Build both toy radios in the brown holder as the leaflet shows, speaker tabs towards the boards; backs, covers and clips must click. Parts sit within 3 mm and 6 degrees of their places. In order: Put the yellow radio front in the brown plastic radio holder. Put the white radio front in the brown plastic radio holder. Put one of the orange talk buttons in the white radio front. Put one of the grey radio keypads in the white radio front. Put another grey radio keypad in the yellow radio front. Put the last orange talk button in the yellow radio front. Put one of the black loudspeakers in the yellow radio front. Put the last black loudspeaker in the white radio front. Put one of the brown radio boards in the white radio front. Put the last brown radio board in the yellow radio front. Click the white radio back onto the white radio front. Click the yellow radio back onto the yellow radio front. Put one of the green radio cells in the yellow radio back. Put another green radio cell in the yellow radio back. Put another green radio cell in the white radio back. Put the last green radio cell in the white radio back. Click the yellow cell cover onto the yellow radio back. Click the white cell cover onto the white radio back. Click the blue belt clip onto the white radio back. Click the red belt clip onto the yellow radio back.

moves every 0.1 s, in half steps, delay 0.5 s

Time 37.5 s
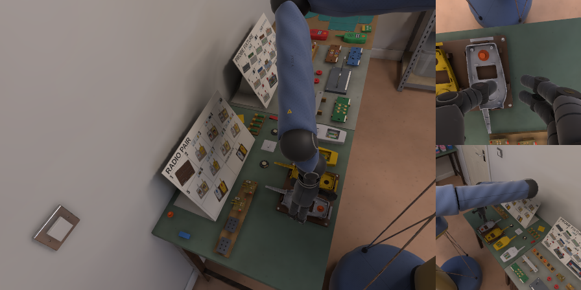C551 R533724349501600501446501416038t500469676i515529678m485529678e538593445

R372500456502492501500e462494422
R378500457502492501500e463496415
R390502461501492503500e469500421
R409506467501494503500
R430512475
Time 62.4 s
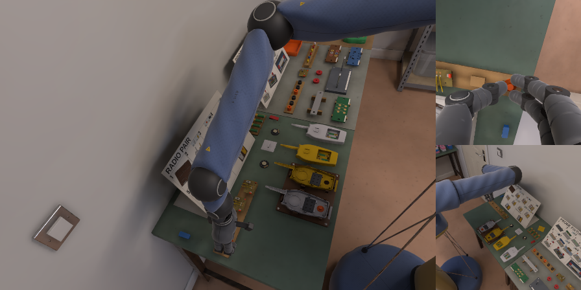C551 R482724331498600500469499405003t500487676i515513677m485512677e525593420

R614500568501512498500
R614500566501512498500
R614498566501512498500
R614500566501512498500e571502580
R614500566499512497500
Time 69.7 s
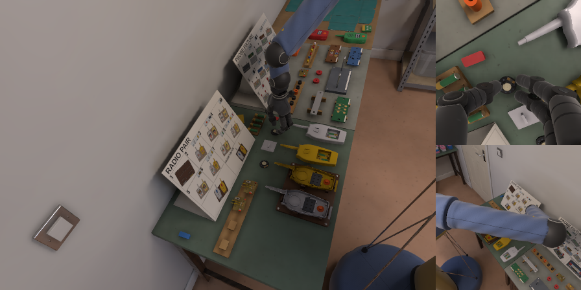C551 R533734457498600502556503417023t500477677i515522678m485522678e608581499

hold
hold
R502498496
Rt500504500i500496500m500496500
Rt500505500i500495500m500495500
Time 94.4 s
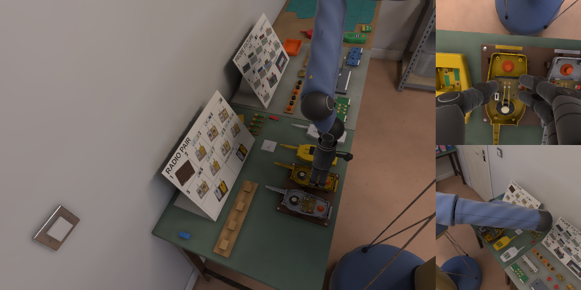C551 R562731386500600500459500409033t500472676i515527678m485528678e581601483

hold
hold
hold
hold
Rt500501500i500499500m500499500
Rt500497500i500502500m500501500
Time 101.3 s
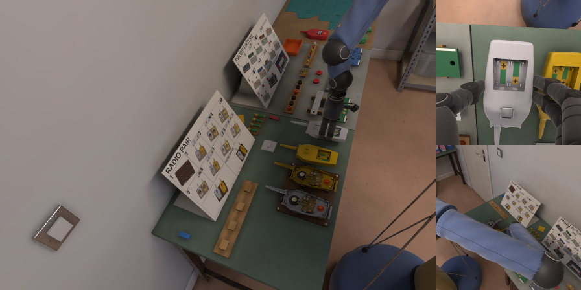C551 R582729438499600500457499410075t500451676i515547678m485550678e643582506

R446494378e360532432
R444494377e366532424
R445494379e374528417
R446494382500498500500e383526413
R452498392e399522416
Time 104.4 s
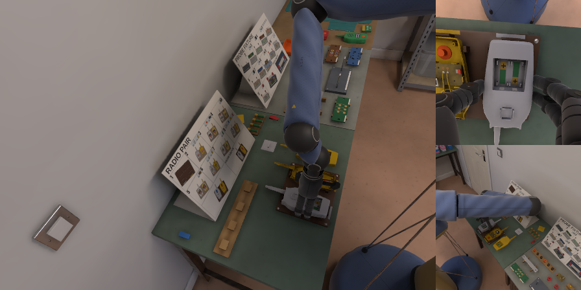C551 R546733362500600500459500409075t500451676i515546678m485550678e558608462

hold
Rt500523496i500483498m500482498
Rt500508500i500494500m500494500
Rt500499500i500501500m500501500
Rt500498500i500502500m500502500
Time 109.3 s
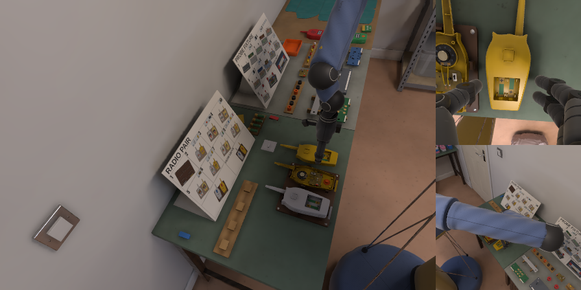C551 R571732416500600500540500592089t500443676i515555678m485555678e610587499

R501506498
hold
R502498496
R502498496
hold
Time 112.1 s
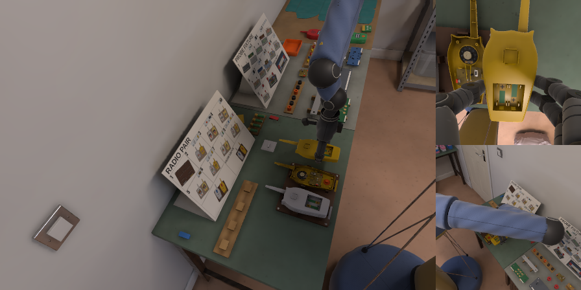C551 R567722407499600500541500591073t500452676i515549678m485546678e600584496

R503520495e504510500
R501508498
hold
hold
hold
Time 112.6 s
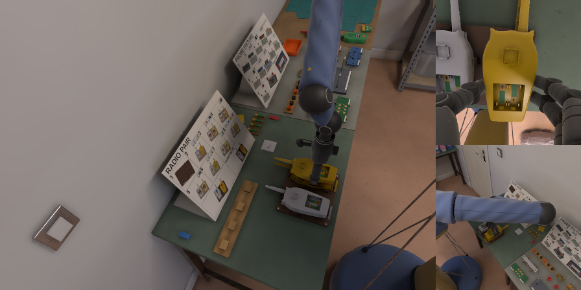C551 R560726388500600501541499591073t500452676i515549678m485546678e577592483

R504504497
R505510496503500499500
R502514496
R500512496
R502510496
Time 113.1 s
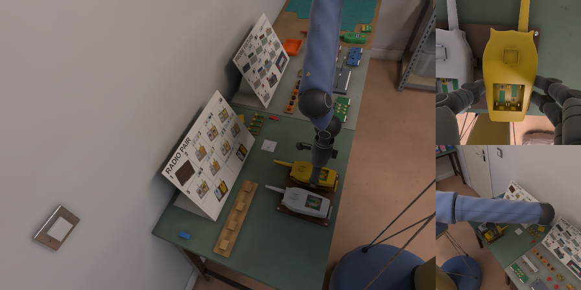C551 R559729388500600500542500591073t500452676i515549678m485546678e577593482

R503510499
R503510499
R503514499
R503516499
R503518499
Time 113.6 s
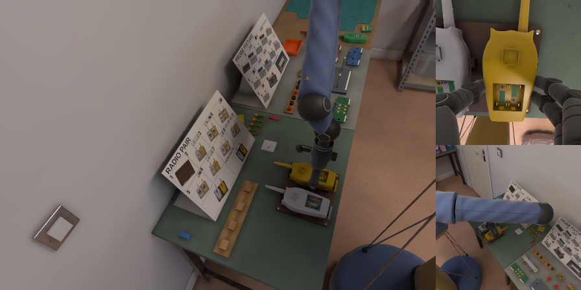C551 R560733387500600501542499591073t500452676i515549678m485546678e575596481

hold
R503514499
R503506499
R503498499
R503498499
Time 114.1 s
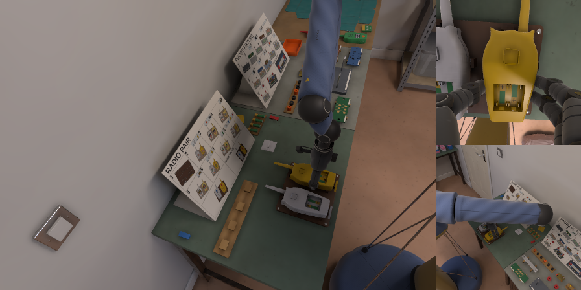C551 R560733387500600501542499591072t500453676i515550678m485546678e576596481

hold
hold
R502496496
hold
hold
R501498498
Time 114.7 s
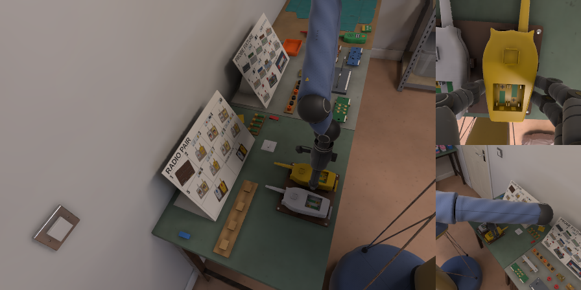C551 R560733388500600501542499591072t500453676i515549678m485546678e576596481

Rt500526495i500478497m500479497
Rt500512498i500490499m500490499
Rt500499500i500501500m500501500
Rt500498500i500502500m500502500
Rt500498500i500503500m500503500
Rt500497500i500503500m500504500
Rt500494500i500505500m500506500
Ri500503500
Ri500501500
Ri500499500
hold
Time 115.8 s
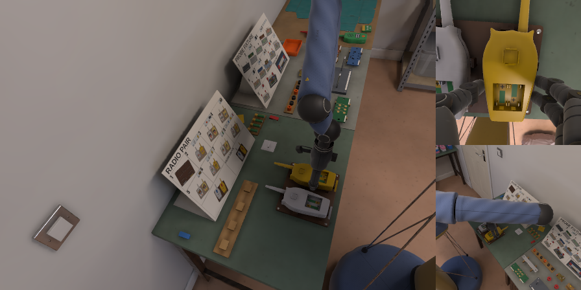C551 R560733387500600501542499591080t500449676i515553678m485550678e576596481

R501488498
R501472498
R502460496
R502454496
R501458498
R502468496
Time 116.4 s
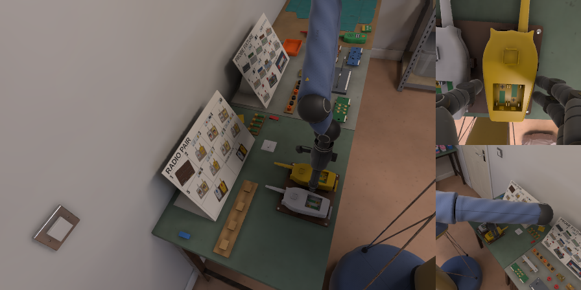C551 R560732388500600501542499591088t500444676i515555678m485554678e576596481

R502482496
hold
R501496498
hold
hold
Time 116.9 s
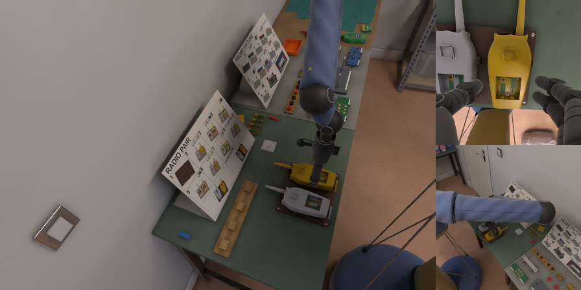C551 R560723387500600501542499591088t500444676i515555678m485554678e576590482

hold
hold
R502498496
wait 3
Rt500497502i500503501m500503501
Rt500487503i500513502m500513502
Rt500477503i500523502m500523502
Rt500474500i500524500m500524500
Rt500477497i500522498m500522498
Rt500488498i500514498m500514498
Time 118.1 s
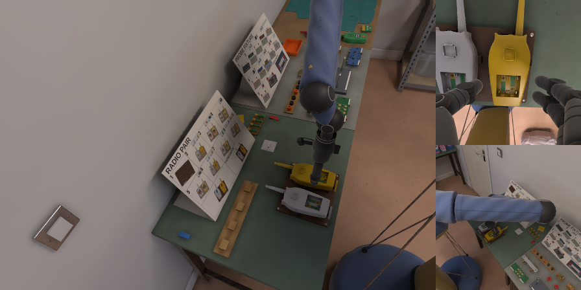C551 R560722387500600501542499591090t500443677i515555678m485555678e576590482

Rt500494498
hold
Rt500501500i500498500m500499500
R493496510500504500500t500510500i500490500m500490500
R481492528498510499500t500512500i500488500m500489500
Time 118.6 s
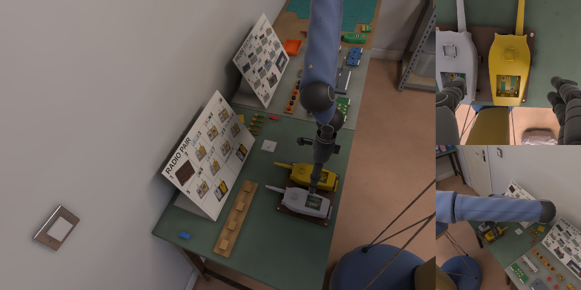C551 R560722387500600501542499591152t500411678i515586679m485586679e576590482

R464492556496528498500t500511499i500489499m500490499e554474535
R451494578497548496500t500508499i500489499m500490499
R442496591496564495500t500507500i500489500m500489500
R434496597494576495500t500506500i500488500m500488500
R432496600494580495500t500506500i500487500m500488500
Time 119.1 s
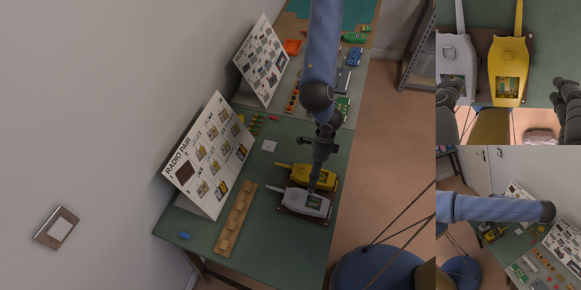C551 R558721390501600501545499589141t500418677i515581679m485581679e578588484

R435498599493580496500t500507500i500488500m500488500e563484530
R435498599494580499500t500508500i500488500m500488500
R435496599493580501500t500508500i500488500m500488500
R435496599493580501500t500509500i500488495m500488497
R435498599493580501500t500509500i500488490m500488492
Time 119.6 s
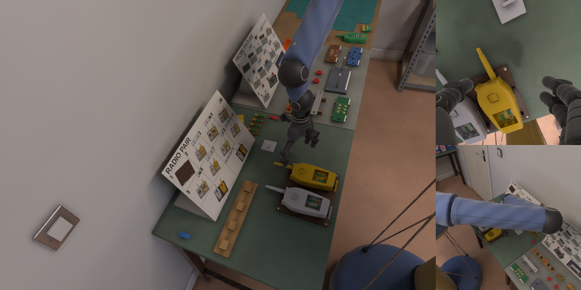C551 R543721414504600495587499550112t500429677i515563678m485564678e595583494

R431496595495564502500t500510500i500487483m500487485e521502507
R424498591498546504500t500509500i500495493m500494491
R419508573500524504500t500511494i500496493m500496493
R422524550t500512489m500498495
R442538529t500512485e450522479
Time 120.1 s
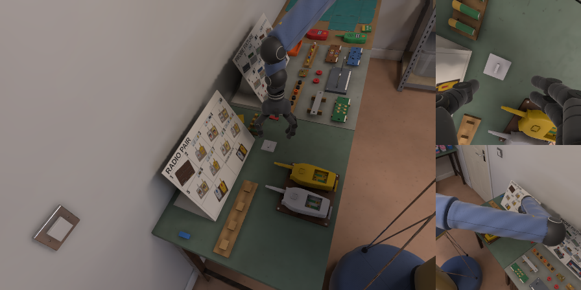C551 R527721437499599487599499486083t500440677i515545675m485547676e606582499

R470550509t500508493i500499498m500499498e458522481
R493546501t500498502i500501499m500500499e480526487
R502532496t500500499i500501500e488520492
R505516498t500502496i500501500e496516495
Rt500503498i500498499m500498499e495508497
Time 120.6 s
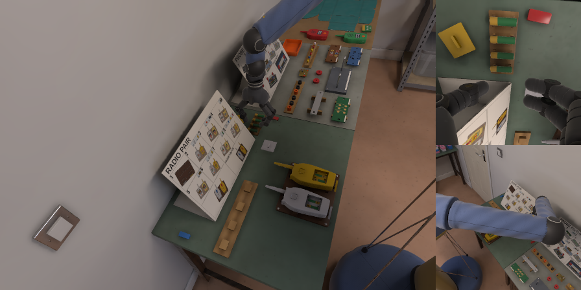C551 R506726457494599485591499458051t500460666i515534661m485535661e601585496

Rt500500498i500500501m500501500
Rt500500497i500500501m500501500
R500498496
R500508496
R500520496
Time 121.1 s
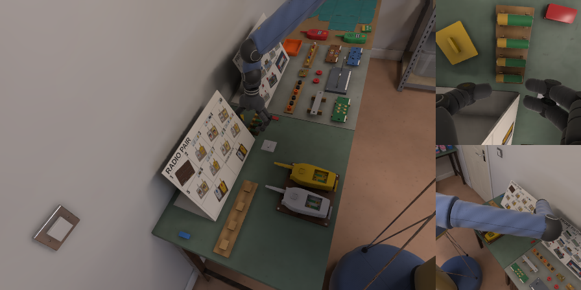C551 R505734458493599486591500458048t500464662i515534660m485534660e598588495

R502526496
R502524496
R503514499500502500500
hold
R501496498500500500500
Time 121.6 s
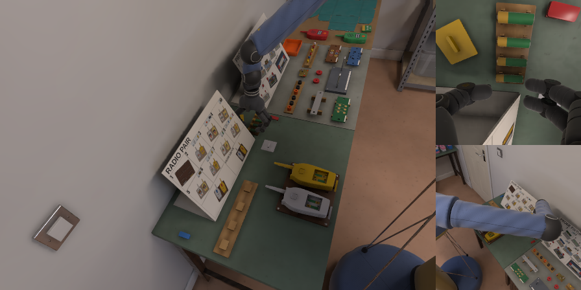C551 R504736458493599486591500459048t500464659i515534661m485535660e597589494

hold
Rt500501500i500499499m500498500
Rt500505500i500496499m500495500
R503498499i500496500
Rt500503500i500495500m500495500
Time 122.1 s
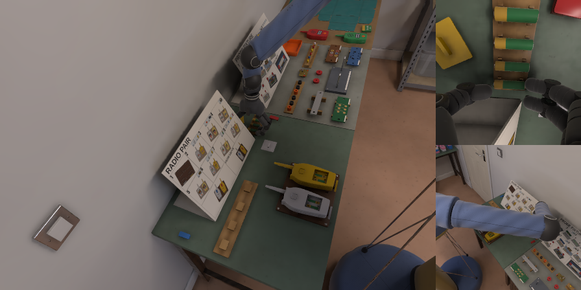C551 R504740458493599486591500458048t500464659i515534661m485535660e596592493

Ri500499500m500501500
Rt500503499i500499499m500500499
Rt500505498i500497499m500499499
R501480498
R502454496m500498500
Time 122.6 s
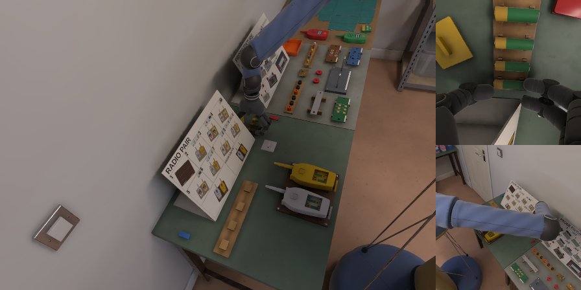C551 R504740458494599486591500458041t500467659i515532660m485530660e596592493

R516426490i500495498
R537412481t500504499
R565430457e549466523
R587464428501500498500
R593490404502500496500
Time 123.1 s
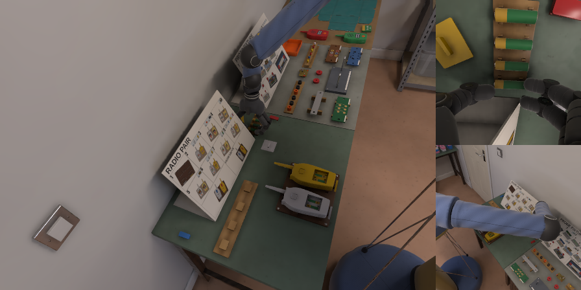C551 R504736458493599486591500458040t500468659i515533661m485529659e598590494

R584498390505500496500
R574498383505500494500
R573498380506498492500e466514487
R573496380506498492500e455512483
R573496380507500495500
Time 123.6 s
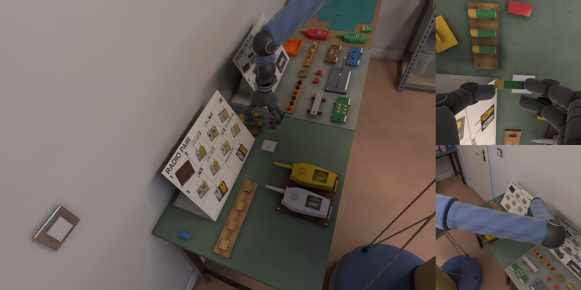C551 R521723444493599487591500458039t500469659i515533660m485528659e610583499

R575496381507500495500
R572496382505500494500
R570498387506500492500e422530460
R566502394505498494500e417530451
R552508412505498496500
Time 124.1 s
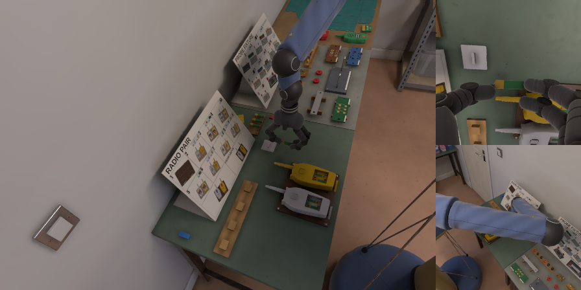C551 R541723414498600493591499458039t500469659i515533660m485528659e601587496

R543514430
R528520458502500496500i500494498
R515522481t500502499i500495498m500501500
R504514493
R502504496i500496499m500501501
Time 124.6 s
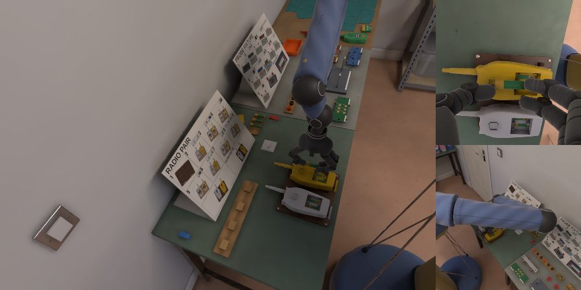C551 R557724387501600498591498459039t500469659i515533660m485528659e582596485

hold
R501498498
hold
R501504498
R500512496501502503500
